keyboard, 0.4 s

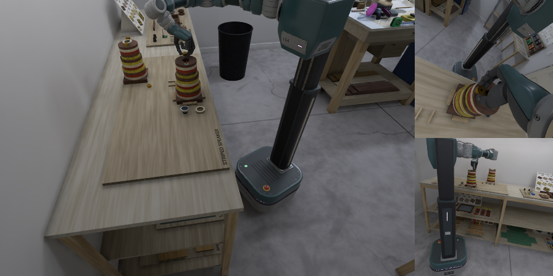R -115 484 1054, -1 100 0, 100 1 -2, 21, tips 15 28 125, 24 64 126, 7 64 125, -10 40 66, -22 39 60. Base. Camera 1584, -1 71 70, 100 1 0

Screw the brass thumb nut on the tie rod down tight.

> a1 f1 w1 e3 x20 thumb 2 26 -10 index -2 -14 -5 middle -1 -13 -5 ring 0 0 -4 little 1 1 -3
